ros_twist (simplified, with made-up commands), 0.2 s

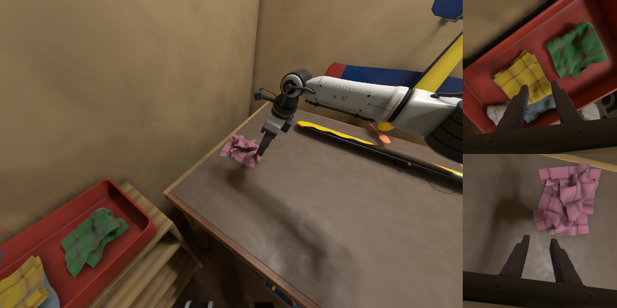R 586 -120 902, 11 17 -98, 85 -53 0, 40. L 204 488 951, 0 0 -100, 51 -86 0, 44. Base. Head 0 45. Camera 151 0 1307, 71 0 -71, 0 -100 0

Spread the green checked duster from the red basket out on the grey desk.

right_twist: {linear: {x: 0.000, y: 0.000, z: 0.000}, angular: {x: 0.00, y: 0.00, z: 0.00}}
right_gripper: {position: 0.040}
left_twist: {linear: {x: 0.031, y: -0.106, z: -0.067}, angular: {x: 0.00, y: 0.00, z: -0.14}}
left_gripper: {position: 0.044}
cmd_vel: {linear: {x: 0.000, y: 0.000}, angular: {z: 0.00}}
head: {pan: 0.00, tilt: 0.00}
